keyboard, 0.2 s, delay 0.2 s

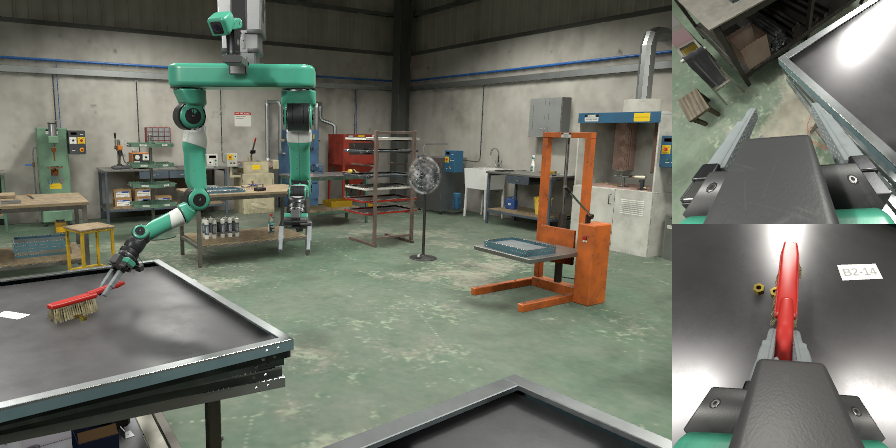R -789 552 1856, -37 71 -60, -86 -1 51, 22. L -134 387 1827, 1 66 -75, -100 0 -1, 80. Base. Camera 723, 0 16 99, 100 -1 0

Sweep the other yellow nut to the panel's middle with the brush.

R> a19 r10 w13 e2 x22
